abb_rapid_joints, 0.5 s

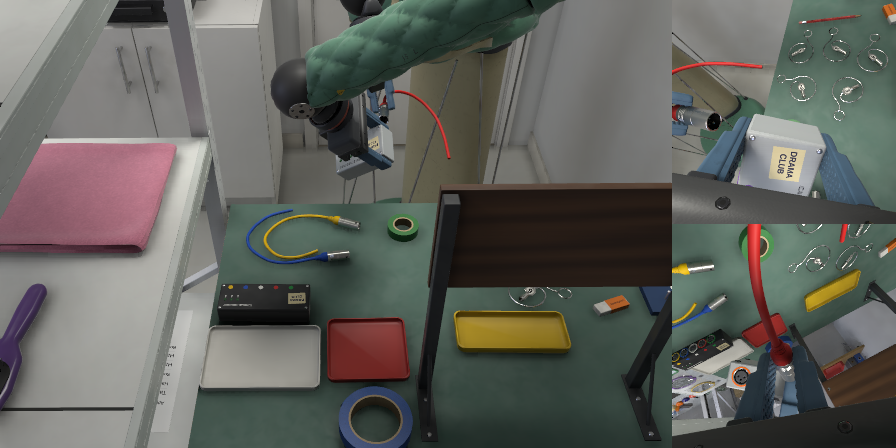R joints 112 3 -107 129 -134 50 -69, 451 307 261, 31 63 -72, -69 66 28, 18. L joints -45 130 29 119 128 -94 -3, 529 386 252, -66 17 -73, 59 73 -36, 60. Torso joints 738. Camera 1157 1017 924, -46 -55 -69, -76 65 -1
T_ROB_R: MoveAbsJ [111.9,2.7,-107.5,129.1,-133.5,49.7,-69.4], vmax, fine, tool0;
T_ROB_R: g_MoveTo 17.6;
T_ROB_L: MoveAbsJ [-44.8,130.0,28.5,118.8,128.1,-94.4,-3.0], vmax, fine, tool0;
T_ROB_L: g_MoveTo 59.8;
Set_torso [737.6];

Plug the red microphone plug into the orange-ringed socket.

T_ROB_R: MoveAbsJ [125.7,-3.4,-112.6,126.7,-117.2,45.5,-91.9], vmax, fine, tool0;
T_ROB_R: g_MoveTo 0.4;
T_ROB_L: MoveAbsJ [-36.6,132.6,22.3,124.9,126.5,-98.2,12.7], vmax, fine, tool0;
T_ROB_L: g_MoveTo 49.7;
